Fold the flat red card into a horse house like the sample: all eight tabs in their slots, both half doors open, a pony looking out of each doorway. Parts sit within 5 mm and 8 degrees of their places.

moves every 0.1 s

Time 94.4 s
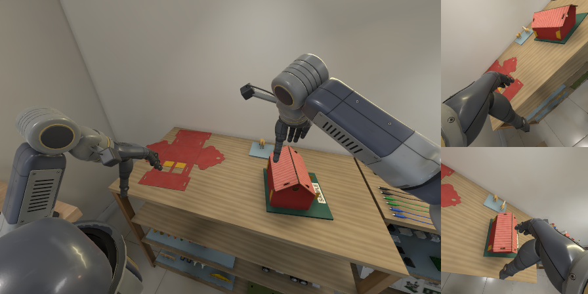C535 R544571352500600500549500587096t515488623i521606624m504606625r487607622l472604602e585547278 L446587336500600500451500413096t515512623i521394624m504394625r487393622l472396602e398597284 E530535

R500499498 L500499498
E510500
E535500
E568500
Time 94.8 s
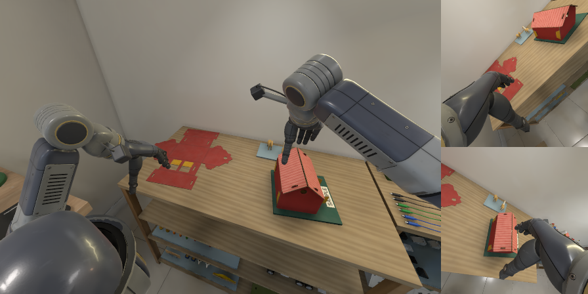C535 R554571348500600500556500583096t515488623i521606624m504606625r487607622l472604602e589547271 L455587340500600500444500417096t515512623i521394624m504394625r487393622l472396602e403597292 E535535

E598500
E616500
E616500
E598500
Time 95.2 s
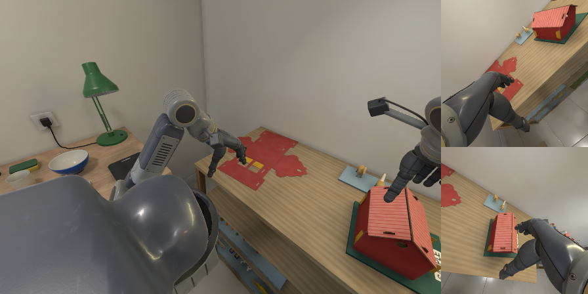C535 R604571310500600500588500547096t515488623i521606624m504606625r487607622l472604602e599547225 L513587349500600500412500453096t515512623i521394624m504394625r487393622l472396602e444597331 E562535

E566500
hold
hold
hold
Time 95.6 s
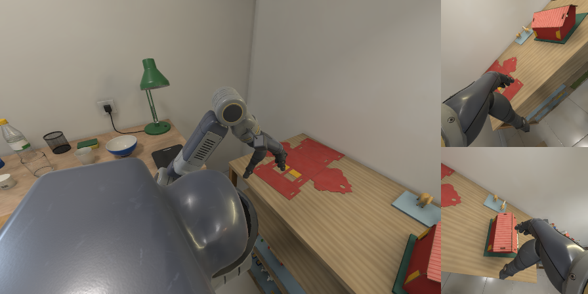C535 R616571292500600500595500532096t515488623i521606624m504606625r487607622l472604602e597547209 L533587345500600500405500468096t515512623i521394624m504394625r487393622l472396602e462597339 E572535

hold
hold
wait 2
R500497498 L500496499
R500490498e500491501 L500490499e501491501
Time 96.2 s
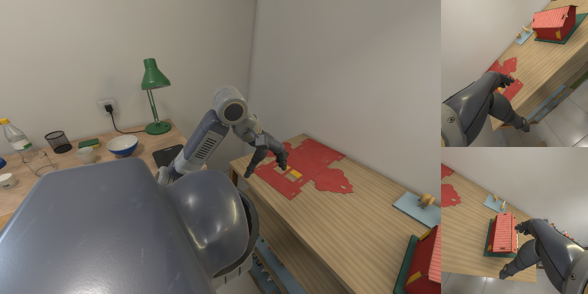C535 R617570291500600500595500532096t515488623i521606624m504606625r487607622l472604602e597547209 L533586345500600500405500469096t515512623i521394624m504394625r487393622l472396602e462597339 E572535

R499482499e500483501 L499482498e501483500
R498476499e499478501 L499476498e500477501
R498475498e499478501 L499475498e502477502
R499476498e499478501 L499476499e503479502
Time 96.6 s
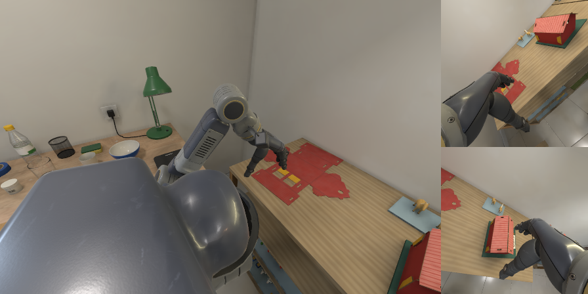C535 R617569291500600500595500532096t515488623i521606624m504606625r487607622l472604602e597547209 L533585345500600500405500469096t515512623i521394624m504394625r487393622l472396602e463597340 E572535

R500479498e500480501 L499479499e501480500
R500480499e500481501 L500480498e499480499
R499480498e500480500 L500480498e499480499
R499484498e501482499 L499484498e499484497
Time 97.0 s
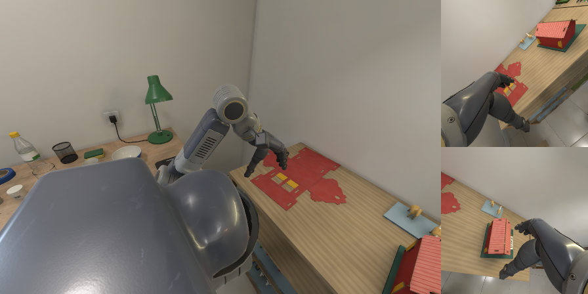C535 R617570291500600500595500532096t515488623i521606624m504606625r487607622l472604602e597548209 L533586345500600500405500469096t515512623i521394624m504394625r487393622l472396602e463597340 E572535

R499492498e501490500 L498491498e500492497
L499497499
hold
R500498499
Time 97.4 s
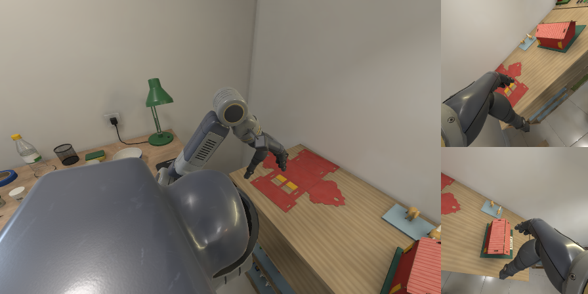C535 R617571291500600500595500531096t515488623i521606624m504606625r487607622l472604602e597547209 L533587345500600500405500469096t515512623i521394624m504394625r487393622l472396602e462597339 E572535

hold
hold
hold
L498501498
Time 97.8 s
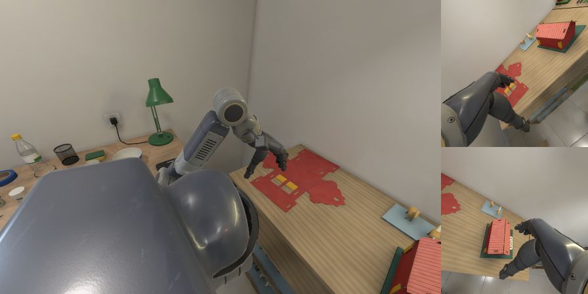C535 R617571291500600500595500532096t515488623i521606624m504606625r487607622l472604602e597547209 L533587345500600500405500469096t515512623i521394624m504394625r487393622l472396602e462597339 E572535

L497505499499500501500
L496509499497500502500
L496512498496500503500e495504495
L494515498495499503500e492505492
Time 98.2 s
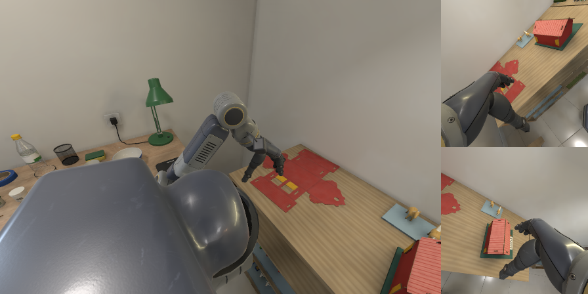C535 R617571291500600500595500532096t515488623i521606624m504606625r487607622l472604602e597547209 L532592345496600495405495469096t515512623i521394624m504394625r487393622l472396602e461599337 E572535

L493518498494499503500e492508490
L492521496493500503500e493510488
L491524495492500504500e492511486
L491527493491500504500e492511484
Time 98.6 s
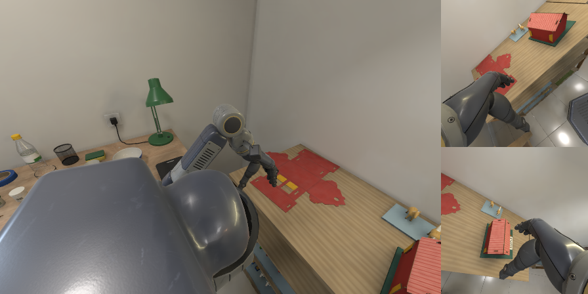C535 R617571291500600500595500532096t515488623i521606624m504606625r487607622l472604602e597547209 L528602343491598483406486469096t515512623i521394624m504394625r487393622l472396602e457603331 E572535

L490529491490500504500e492512483
L490531488489501504500e492513481
L491533485488501503500e493514479
L492534482487502503500e494515477
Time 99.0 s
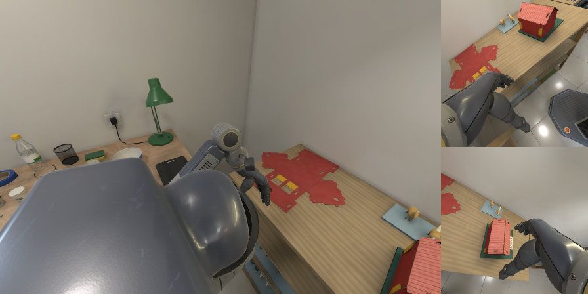C535 R617571291500600500595500532096t515488623i521606624m504606625r487607622l472604602e597547209 L524617337486593465407476474096t515512623i521394624m504394625r487393622l472396602e454609322 E572535

L493534478487502502500e495516475
L494534475486503501500e496516473
L497534471485503500500e499516472
L500532467485504499500e501517471
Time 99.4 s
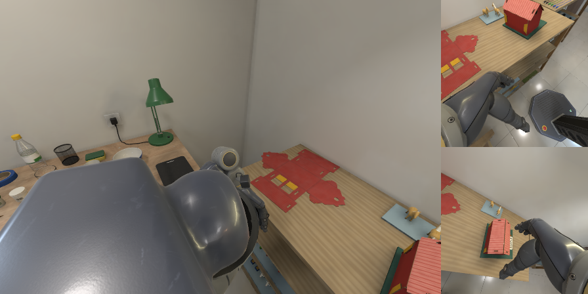C535 R617571291500600500595500532096t515488623i521606624m504606625r487607622l472604602e597547209 L522632325483582446406470484096t515512623i521394624m504394625r487393622l472396602e452617310 E572535

L503529464485504497500e504517471
L508526461485505496500e506517471
L512523459486506494500e510516471
L516520457486506492500e513516471
